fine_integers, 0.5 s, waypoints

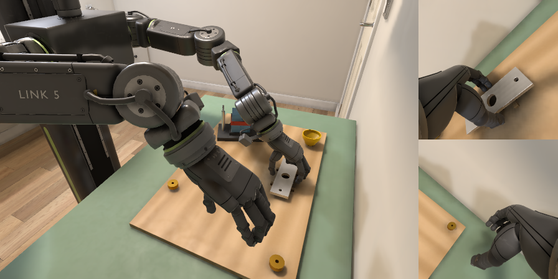R 656 -299 971, -1 1 -100, 100 0 -1, 58, tips 13 4 104, 18 74 105, 4 74 105, -10 75 102, -23 75 92. L 685 -5 811, 2 2 -100, -100 0 -2, 53, tips 13 -7 105, 20 -72 105, 6 -72 105, -9 -34 56, -18 -33 50. Base. Camera 736 -518 1261, -38 73 -57, 90 44 -4
65564,-29925,97103,-22129,-22145,-49,5779,1303,396,10444,1774,7424,10536,365,7447,10516,-1040,7499,10230,-2280,7502,9167,68537,-508,81109,-21962,22056,38,5281,1256,-657,10474,1963,-7162,10528,559,-7233,10507,-858,-3393,5590,-1759,-3295,5028,0,0,0

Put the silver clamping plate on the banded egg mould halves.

65581,-29930,97087,-22129,-22145,-49,5784,1309,404,10446,1771,7430,10533,368,7457,10516,-1037,7517,10230,-2308,7700,9158,68539,-506,81120,-21961,22056,35,4057,1261,-1136,10480,2014,-6494,10531,506,-6549,10513,-866,-3399,5619,-1805,-3297,5026,-18,21,0
